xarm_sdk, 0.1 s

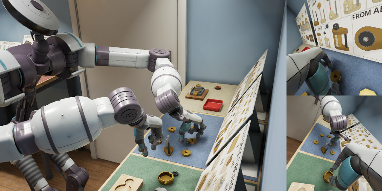R 750 -87 154, 1 1 -100, 17 98 2, 11, tips 21 36 153, 23 80 155, 8 55 93. L 768 244 10, 0 2 -100, -43 -90 -2, 30, tips 24 -23 134, 24 -93 135, 9 -54 93. Camera 1203 -790 726, -51 76 -40, 84 54 -5
right.set_servo_cartesian([750.0, -87.0, 154.5, 179.1, 0.5, 170.1])
right.set_gripper_position(81)
right.move_thumb(21.5, 35.6, 153.0)
right.move_index(23.1, 80.0, 154.6)
right.move_middle(8.3, 54.6, 92.9)
left.set_servo_cartesian([768.2, 244.0, 10.2, -178.9, 0.4, -25.2])
left.set_gripper_position(214)
left.move_thumb(23.5, -23.3, 134.4)
left.move_index(24.3, -92.8, 135.4)
left.move_middle(8.7, -54.4, 92.8)

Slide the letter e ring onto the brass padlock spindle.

right.set_servo_cartesian([750.0, -86.9, 154.5, 179.1, 0.5, 170.1])
right.set_gripper_position(82)
right.move_thumb(21.3, 35.7, 153.0)
right.move_index(22.9, 80.3, 154.6)
right.move_middle(9.0, 54.5, 92.5)
left.set_servo_cartesian([768.3, 244.0, 5.2, -178.9, 0.3, -25.2])
left.set_gripper_position(217)
left.move_thumb(23.6, -23.2, 134.3)
left.move_index(24.2, -93.0, 135.5)
left.move_middle(8.7, -54.4, 92.2)
